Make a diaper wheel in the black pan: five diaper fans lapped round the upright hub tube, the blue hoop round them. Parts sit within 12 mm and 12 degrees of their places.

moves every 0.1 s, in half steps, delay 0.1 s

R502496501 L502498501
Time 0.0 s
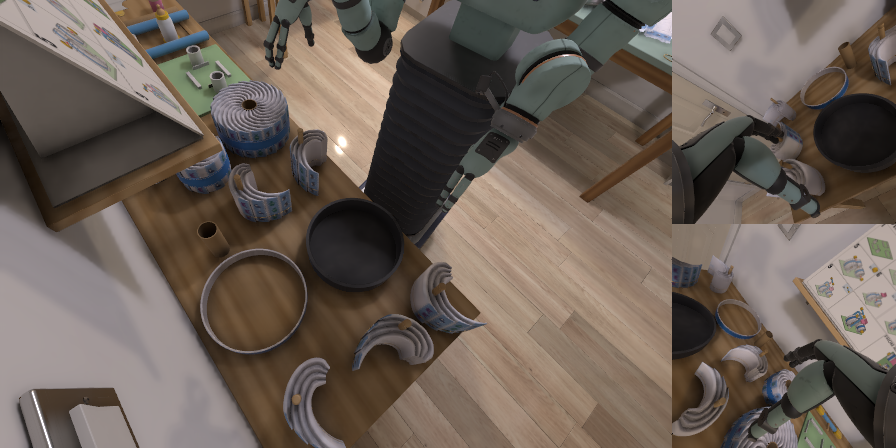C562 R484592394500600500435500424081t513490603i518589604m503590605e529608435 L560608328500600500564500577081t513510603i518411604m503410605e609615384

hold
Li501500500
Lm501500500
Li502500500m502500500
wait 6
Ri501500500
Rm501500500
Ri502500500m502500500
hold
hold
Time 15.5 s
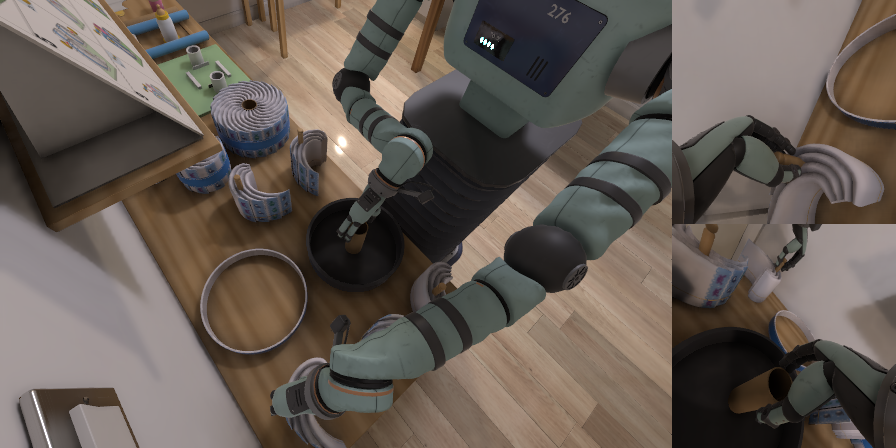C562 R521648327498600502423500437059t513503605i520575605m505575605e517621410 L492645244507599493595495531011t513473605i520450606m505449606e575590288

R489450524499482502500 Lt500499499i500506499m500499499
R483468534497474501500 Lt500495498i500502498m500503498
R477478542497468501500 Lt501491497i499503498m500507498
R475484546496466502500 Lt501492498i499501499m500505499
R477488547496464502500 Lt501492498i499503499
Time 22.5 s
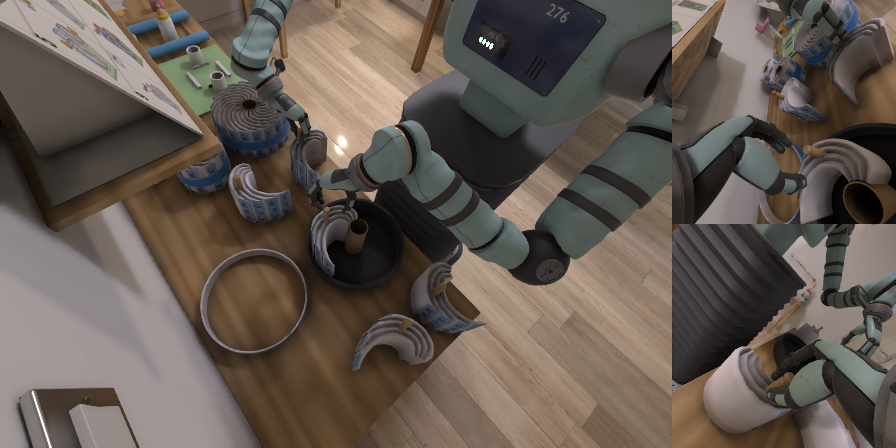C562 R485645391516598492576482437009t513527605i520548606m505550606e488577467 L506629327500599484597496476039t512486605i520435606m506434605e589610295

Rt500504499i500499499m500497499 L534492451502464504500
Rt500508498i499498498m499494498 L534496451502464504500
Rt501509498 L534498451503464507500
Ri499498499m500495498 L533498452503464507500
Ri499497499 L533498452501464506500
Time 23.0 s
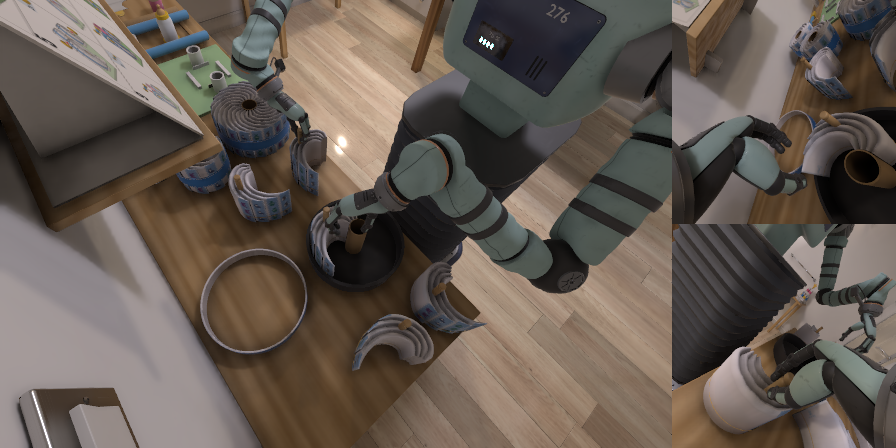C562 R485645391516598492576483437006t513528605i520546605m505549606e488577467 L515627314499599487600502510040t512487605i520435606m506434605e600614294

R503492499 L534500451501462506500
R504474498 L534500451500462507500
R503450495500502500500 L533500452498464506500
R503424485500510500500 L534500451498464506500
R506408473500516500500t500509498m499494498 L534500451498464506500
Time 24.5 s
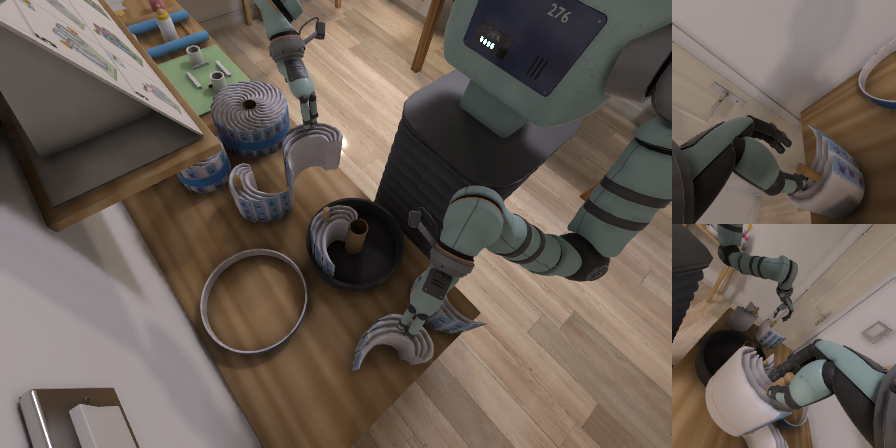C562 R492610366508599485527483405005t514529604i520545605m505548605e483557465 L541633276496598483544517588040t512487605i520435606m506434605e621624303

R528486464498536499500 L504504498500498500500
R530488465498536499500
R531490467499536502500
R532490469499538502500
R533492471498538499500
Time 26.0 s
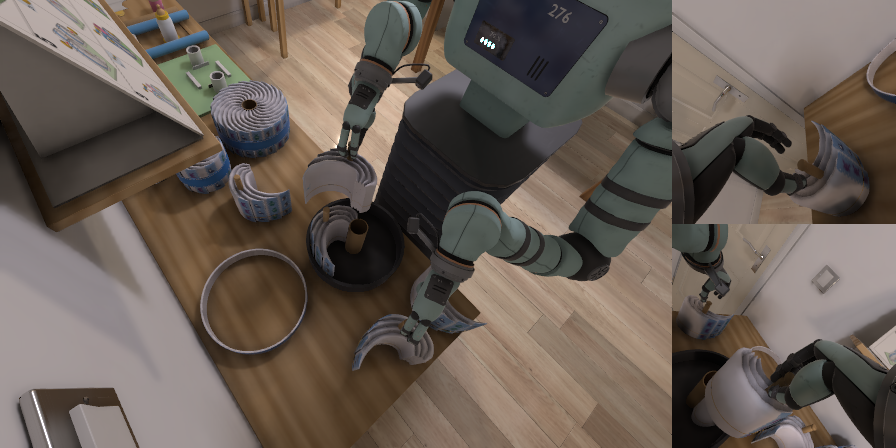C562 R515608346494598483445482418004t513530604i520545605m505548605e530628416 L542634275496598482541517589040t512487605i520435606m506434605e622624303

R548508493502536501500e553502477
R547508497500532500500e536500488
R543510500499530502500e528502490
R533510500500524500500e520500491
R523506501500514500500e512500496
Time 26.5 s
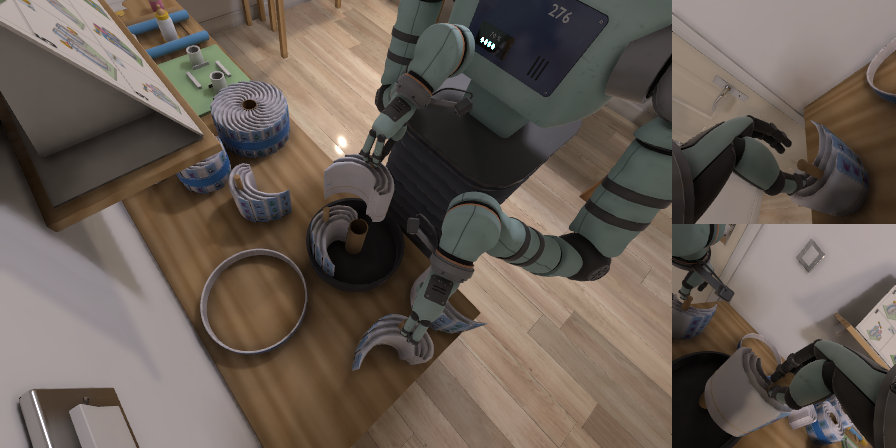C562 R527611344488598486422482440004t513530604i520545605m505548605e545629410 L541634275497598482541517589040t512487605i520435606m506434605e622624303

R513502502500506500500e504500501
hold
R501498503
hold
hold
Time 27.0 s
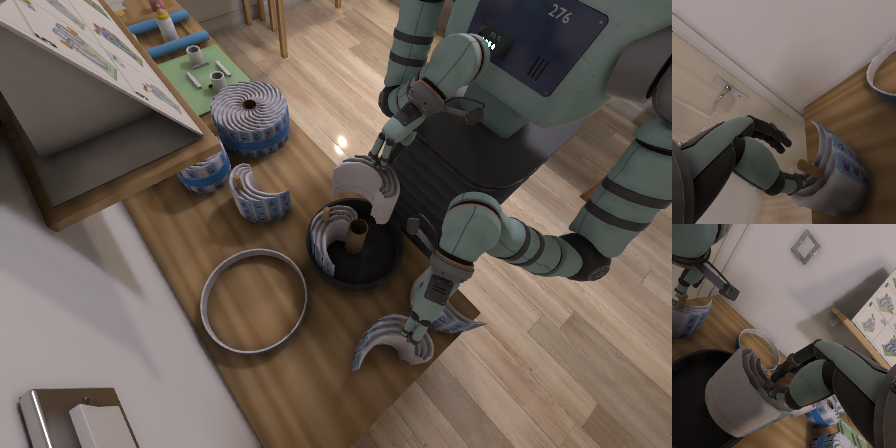C562 R530612344487598487418482446004t513530604i520545605m505548605e546629410 L541634274496598482541517589040t512487605i520435606m506434605e622624303

hold
L501496503
R499498504 L499496504
hold
hold
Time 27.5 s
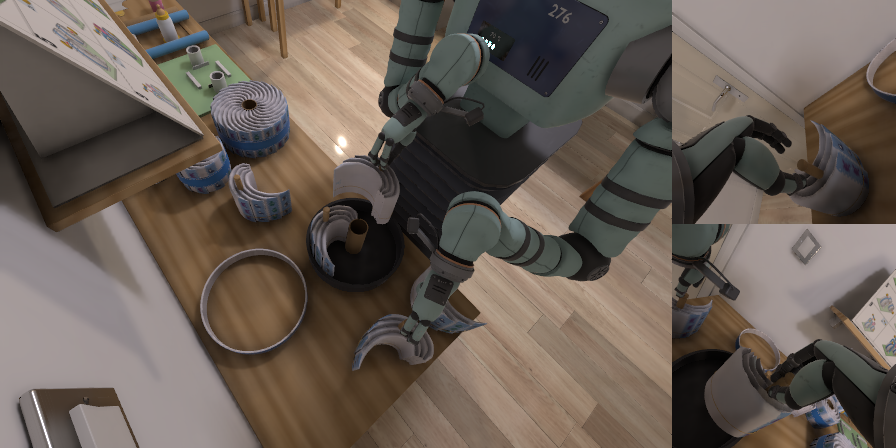C562 R530612344487598487418482446004t513530604i520545605m505548605e546629410 L541634275496598482541517589040t512487605i520435606m506434605e621624303

hold
R502502501498498506500
R503508502498494511500
R502518504497494508500
R501530503498496503500
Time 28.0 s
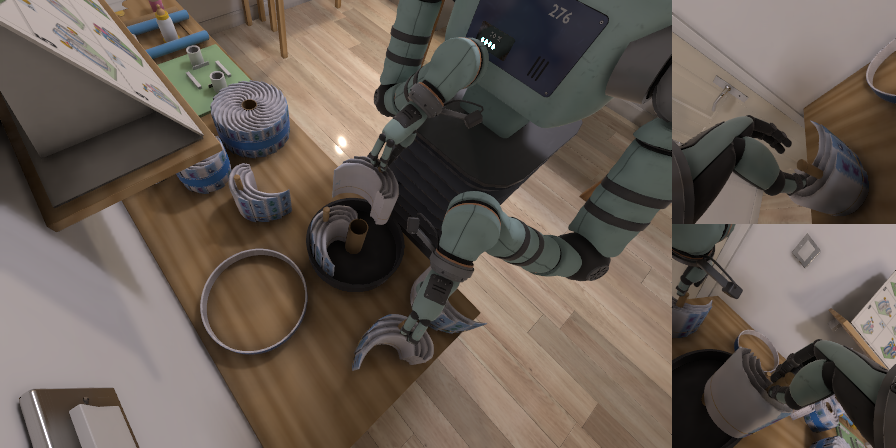C562 R530613344483598486420479444004t512530604i520545605m505548605e542629413 L541634275496598482541517589040t512487605i520435606m506434605e621624303

R502550501
R502568501500498500500e443494547
R498572503500496500500
R492566505500492500500
R487550506498484499500
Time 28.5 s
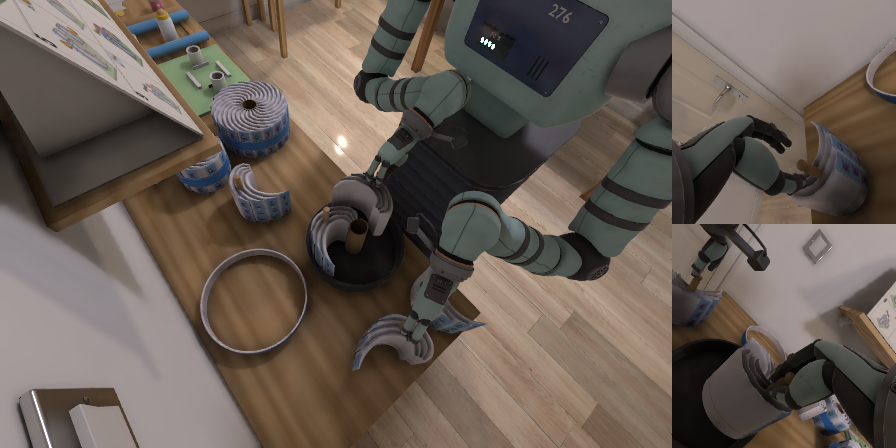C562 R530629344482597485422477442004t512530604i520545605m505548605e529628424 L541634275496598482541517589040t512487605i520435606m506434605e621624303

R481536507498476499500e414464537
R476526508500470500500e406452534
R472520510500468500500e408442535
R475514510501472498500e423442531
R480512509501476498500e441450524 L501496503
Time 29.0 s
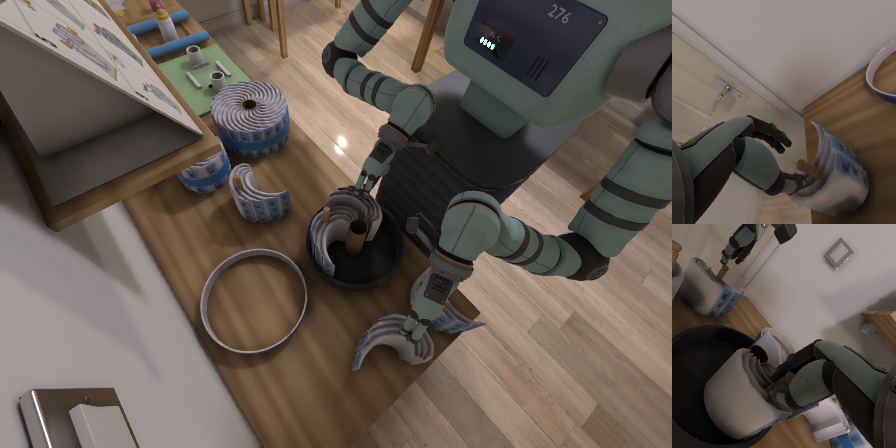C562 R524640346485597481437476426004t512530604i520545605m505548605e507618434 L541634275496598482541517589040t512487605i520435606m506434605e621624303

R488514504500484500500e463466517
R496516502500492500500
R499508502
hold
hold
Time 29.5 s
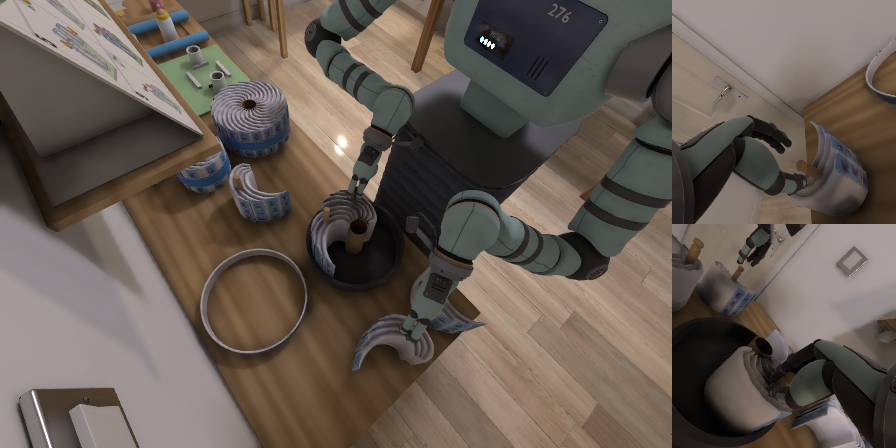C562 R521644346488597480447477418003t512530604i520545605m505548605e498610438 L541634275496598482541517589040t512487605i520435606m506434605e621624303

L500498500
Rt501506499i499497499m500496499 L500500500t500496500i500503500m500503500
Rt500502500i500499500m500499500 L500510500t500494500i500506500m500505500
R502498501t500499500i500501500m500501500 L501522498t500494500
Rt500499500i500501500m500501500 L499532497t500495500i500506500m500505500
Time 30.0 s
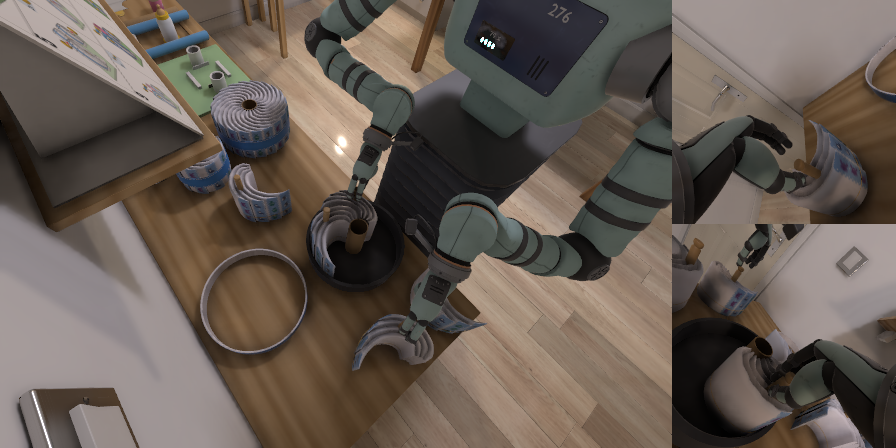C562 R521644346488597480447477418004t513530604i520546605m505548605e498610438 L541636275497598482541518589032t513483605i520438606m506437605e622624303

Rt500498500i500502500m500502500 L499538497t500495500i500506500m500505500
Rt500497500i500502500m500502500 L502532501t500496500i500506500m500505500e514496490
R502494501t499493500i500508500m500506500 L502522501t500495500i500506500m500505500
R502476501t500488500i500513499m500513499 L502512501t500495500i500506500m500505500
R501454503t500486500i500519499m500515499 Lt500495500i500506500m500505500
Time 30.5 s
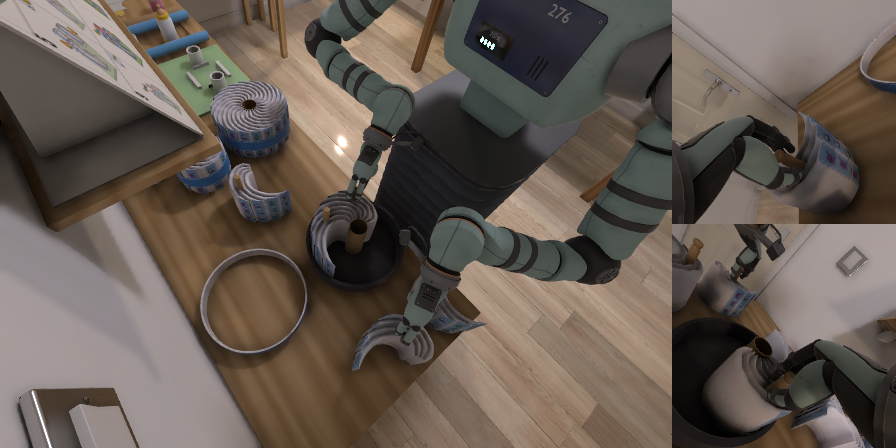C562 R521643346488597480447477418014t512525604i520551605m505553605e498610438 L541645274497598482541518589018t513477605i520447606m506444605e625623301

R494440501i500513500m501511500e488490490 Lt500495500i500506500m500505500
R484434502501502498500t500494500m501505500e482484488 Lt500495500i500507500m500505500
R462448504504506498500e478478497 Lt500499500i499507500m500505500
R436468506507512497500e471468508 Li499501499m500505500
R418482509509514494500 Lt500496499i499504499m500501500
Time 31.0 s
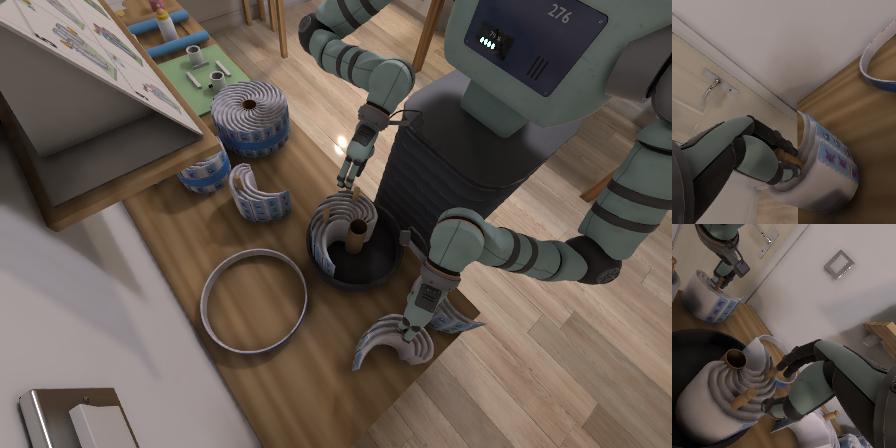C562 R514629347489598482444479420040t512513604i520566605m506566605e494607436 L541645274496598482541518589009t513473605i521453607m506451606e625623301

R406490508509516494500 Lt501490497i499505498m499501499
R402496511509516494500 Lt501486496i499507498m499502498
R402498511509516494500 Li498507497m499504497
R401500509510516492500
R401500509510516492500
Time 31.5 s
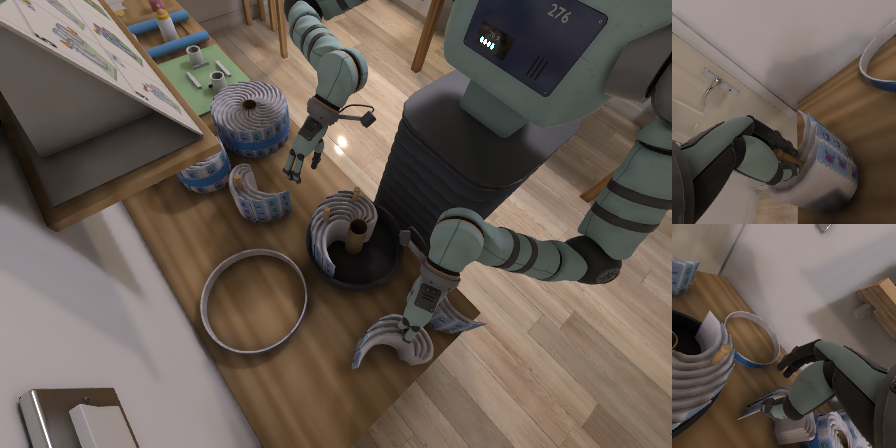C562 R488628349494600493432491428040t512513604i520566605m506566605e486595441 L541645274496598482541517589006t512471605i521454606m505451605e625623301

R402502511509518494500 L502496501i498507498
R404506509507518493500e483472496 L501492503
R406510508507516493500 L499472504499504502500
R412510510507514493500 L497450508499510502500
R434512507505510496500 L492432516500520500500e486492489
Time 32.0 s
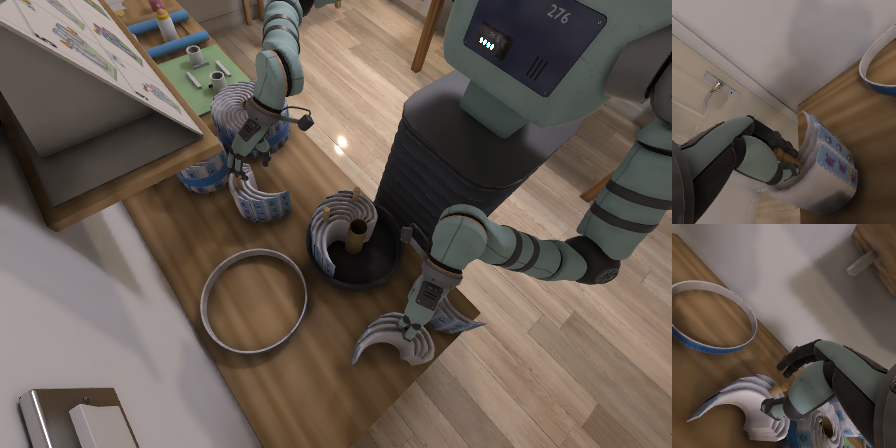C562 R461631352502600501421503439040t512513604i520566605m506566605e482587441 L540641275496598482543518588006t512471605i520454606m505451605e625623301

R458514506504508498500 L488422526500528500500e481488481
R478512505 L488424530500534500500e483488479
R492508502 L489432531500536500500e484488477
R500502500 L489438531500536500500e485486476
L491446532500536500500
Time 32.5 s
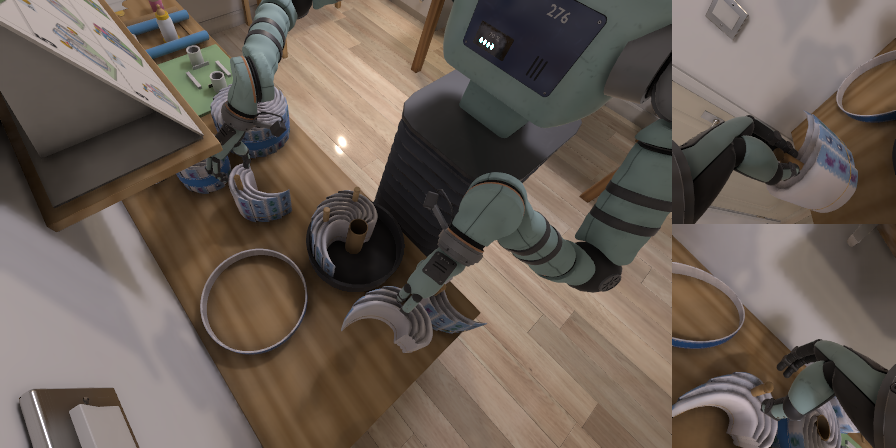C562 R452635353505600503418506443040t512513604i520566605m506566605e481586439 L537622282491598484567518572006t511471605i520455606m505451605e621621297

L493450533500536500500
L494452534500536500500
L497456534502536501500
L497458534502536501500
L499460535500536500500
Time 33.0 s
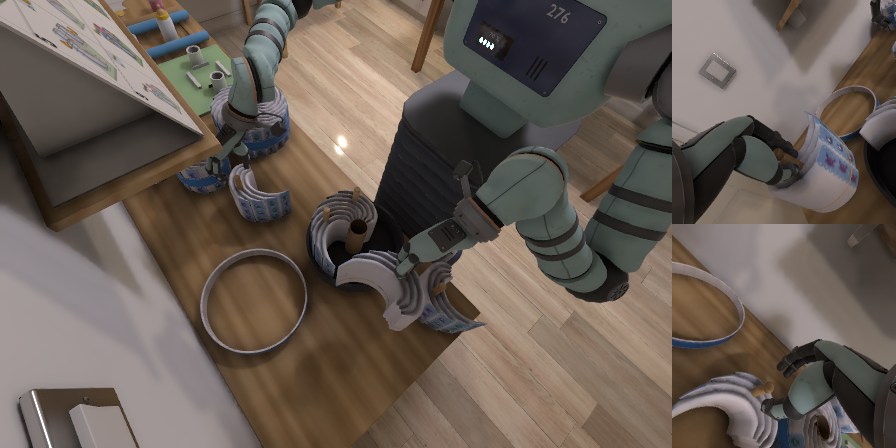C562 R452635353505600503418506443040t512513604i520566605m506566605e481587439 L534610291486598488587518545005t511471605i520455606m505451605e617617291

L500462536500536500500
R502498501 L502466537501536498500
L504468538501536498500t504489497m500504499
L505470539502536501500
L507474538502536501500
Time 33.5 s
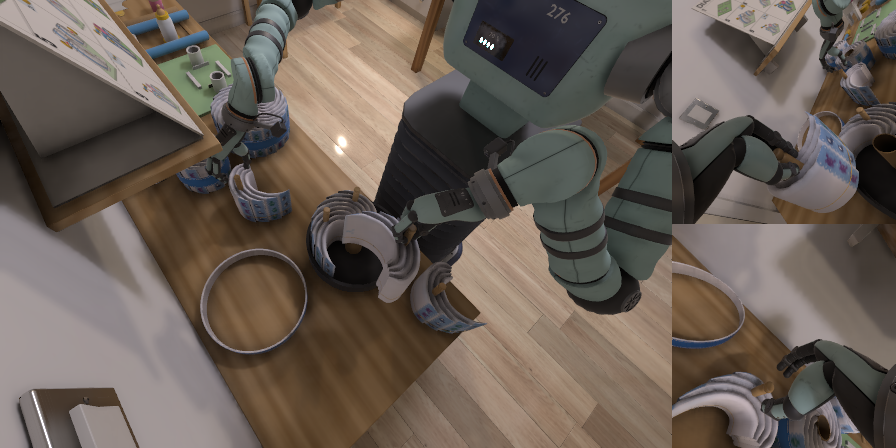C562 R452635353505600503418506443040t512513604i520566605m506566605e481587439 L534601302483598494598517512005t512471605i520455606m505451605e614612285

L508476539500536500500
L510478540500536500500
L510484540500536500500
L512488541502536501500e492500502
L514496540503536499500e495506508
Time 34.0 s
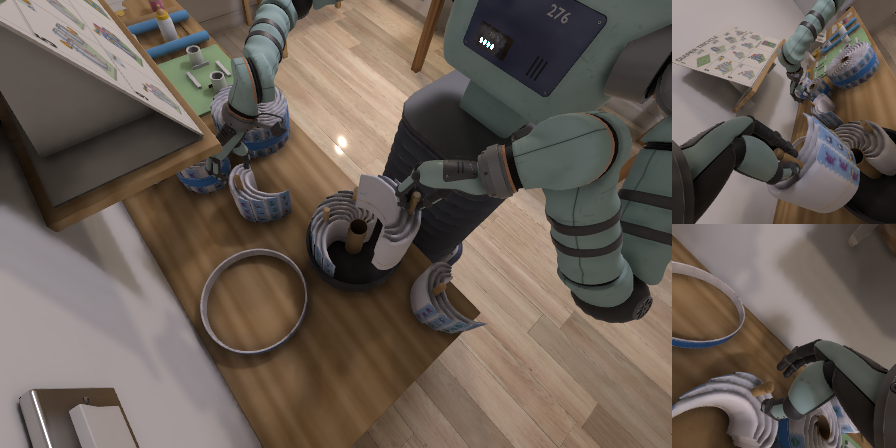C562 R452635353505600503418506443040t512513604i520566605m506566605e481587439 L536596313482598499596518478005t512471605i520455606m505452605e612608281

L516504541501536498500e498508511
L518516543500536500500e505518518
L516530541500534500500e511528526
L514546533500526500500e520538539
L512556522500518500500e530542546
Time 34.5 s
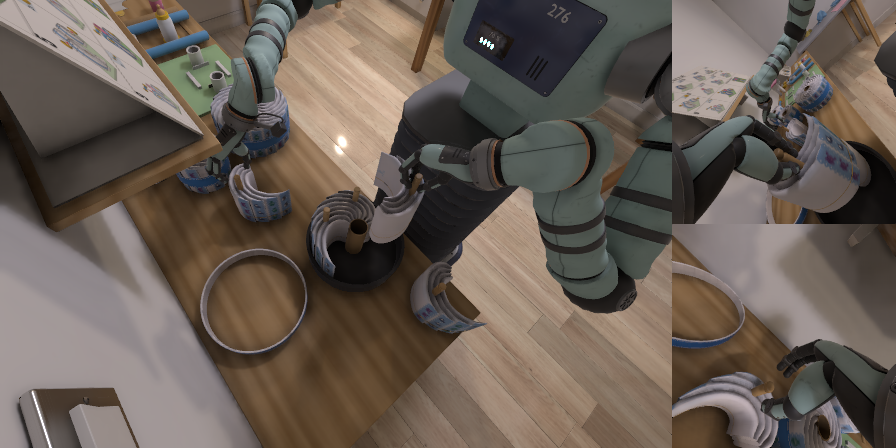C562 R452635353505600503418506443040t512513604i520566605m506566605e481587439 L539602324483598505584517448005t513471605i520455606m505452605e612612286

L508546513500510500500e527532539
L504530505500504500500e517520525
L503518502
L502508501
hold
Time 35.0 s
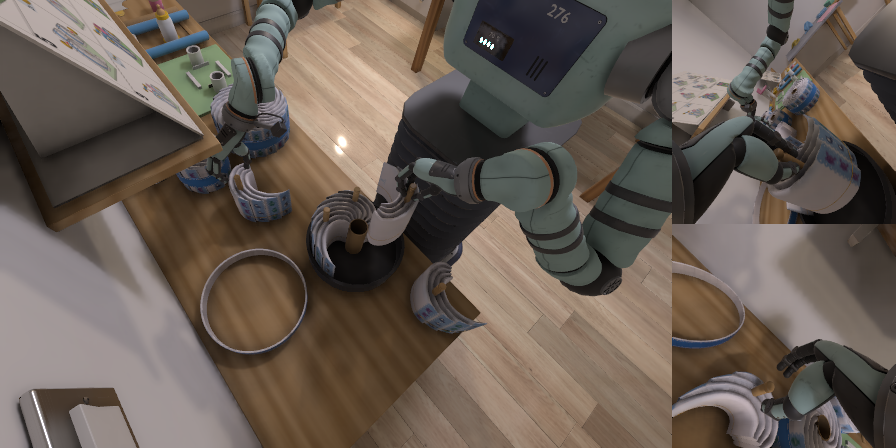C562 R452635353505600503418506443040t512513604i520566605m506566605e481587439 L540612327483598507580517443005t513471605i520455606m505452605e618619295

L502498501
Lt502490497i498507497
hold
hold
hold
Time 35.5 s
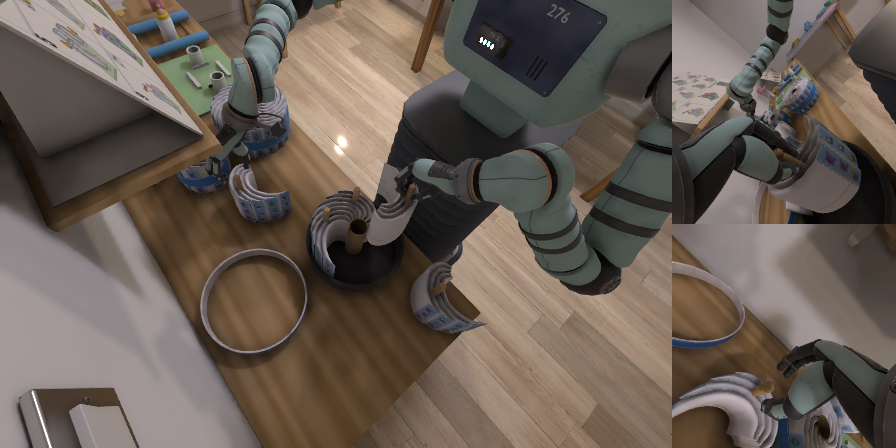C562 R452635353505600503418506443040t512513604i520566605m506566605e481587439 L540612327483598507580517443005t512471605i520455606m505452605e619620295

R503496499 L503496499
hold
L503498499
R503496499 L503498499
hold
